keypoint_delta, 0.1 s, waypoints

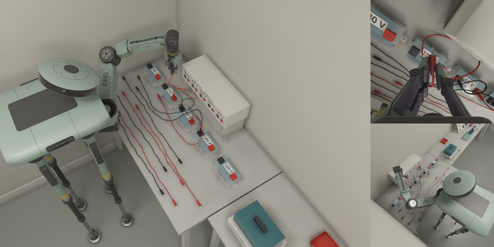R -69 1451 1378, 0 100 0, 92 0 -40, 10. Base. Camera 1669, 0 82 57, 100 0 0

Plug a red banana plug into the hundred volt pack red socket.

R529500454511500497489500500 B500500500
